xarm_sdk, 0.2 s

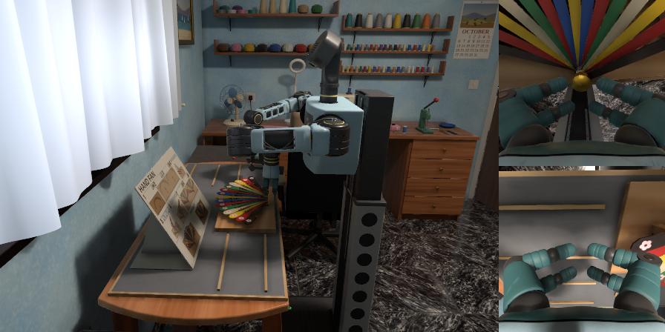R 325 -332 113, 0 0 -100, 0 100 0, 13, tips 19 -15 109, 19 14 109, -19 15 109, -19 -15 109. L 245 -47 78, 0 0 -100, -10 -99 0, 32, tips 19 24 109, 19 -24 109, -19 -17 109, -19 17 109. Base. Camera 290 1299 662, 3 -95 -32, -100 -3 1
right.set_servo_cartesian([324.5, -331.7, 112.5, 179.9, 0.0, -180.0])
right.set_gripper_position(97)
right.move_thumb(18.6, -14.5, 108.9)
right.move_index(18.6, 14.5, 109.1)
right.move_middle(-18.6, 14.7, 109.4)
right.move_ring(-18.6, -14.8, 108.7)
left.set_servo_cartesian([245.3, -46.8, 77.9, 180.0, 0.0, -5.9])
left.set_gripper_position(246)
left.move_thumb(18.6, 24.2, 108.7)
left.move_index(18.6, -24.3, 109.1)
left.move_middle(-18.6, -17.2, 108.6)
left.move_ring(-18.6, 17.3, 108.6)
base.move(0.0, 0.0, 0.0)

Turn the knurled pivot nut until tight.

right.set_servo_cartesian([324.6, -331.8, 112.5, 179.9, 0.0, -180.0])
right.set_gripper_position(99)
right.move_thumb(18.6, -14.5, 108.8)
right.move_index(18.6, 14.7, 109.2)
right.move_middle(-18.6, 14.9, 109.5)
right.move_ring(-18.6, -14.3, 108.8)
left.set_servo_cartesian([245.5, -48.3, 77.5, 180.0, 0.1, -3.4])
left.set_gripper_position(203)
left.move_thumb(18.6, 21.3, 108.7)
left.move_index(18.6, -21.4, 109.0)
left.move_middle(-18.6, -21.3, 108.5)
left.move_ring(-18.6, 21.4, 108.5)
base.move(0.1, 0.0, 0.0)
